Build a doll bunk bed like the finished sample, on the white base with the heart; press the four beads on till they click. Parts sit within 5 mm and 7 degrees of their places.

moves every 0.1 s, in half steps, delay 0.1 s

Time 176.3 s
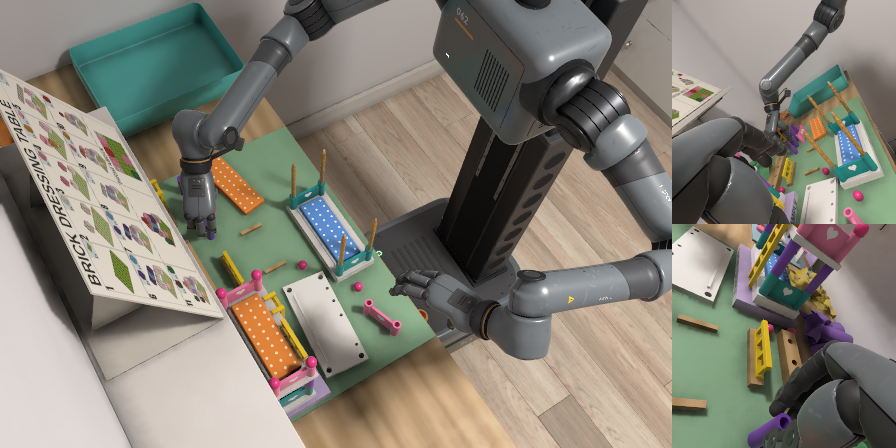C560 R453837442501600500504500400010t517532624i525559626m506558626r487540567e503770533 L561792380474594522574534442096t517513622i529394623m506393625r482393621e668761391

Rt501511496i500496498m500496497r500500497
Rt501512496i500495498m500495497
R500494500r500500497
R500482500t500510497r500500497
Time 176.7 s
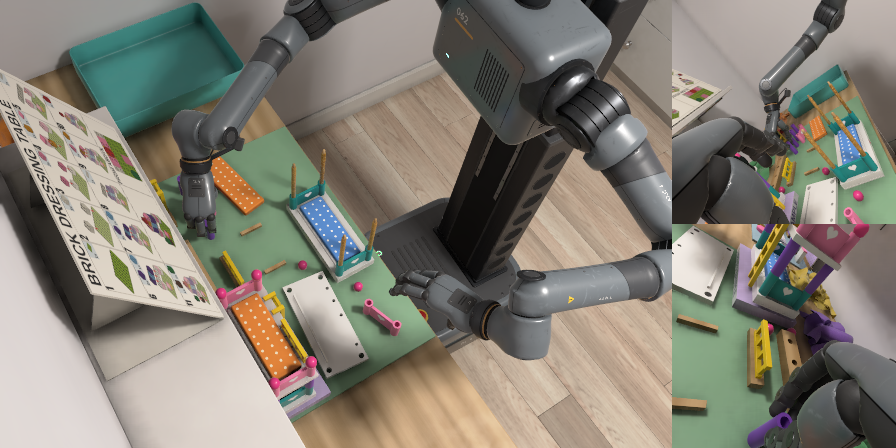C560 R453837442501600500504500400008t517533623i525559625m506558625r487540564e503770533 L561792380474594522574534442096t517513622i529394623m506393625r482393621e668761391

R500472502500498500500r500500497
R503466504r500500497
R511458504500492498500
R525448511500482498500r500501497
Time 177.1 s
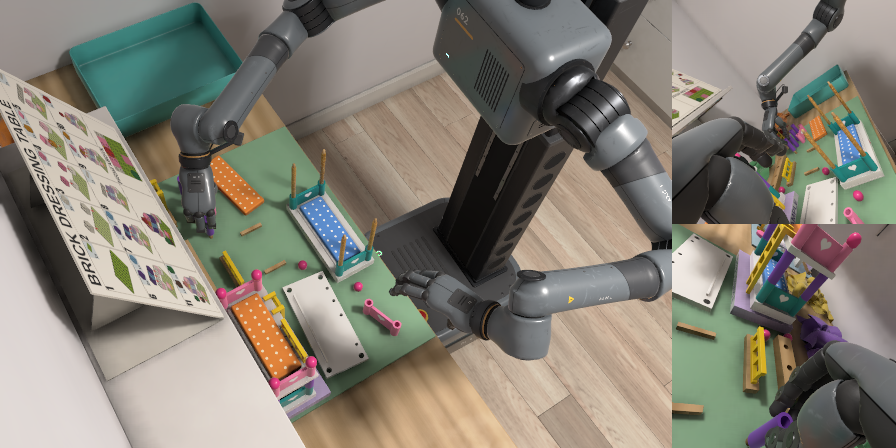C560 R454831442501600500505500400008t517534623i525559625m506558624r487540560e502768536 L561792380474594522574534442096t517513622i529394623m506393625r482393621e668761391

R542438518500474500500
R556430524500470500500
R565424528500466500500r500501499
R569422531500464498500e492472544
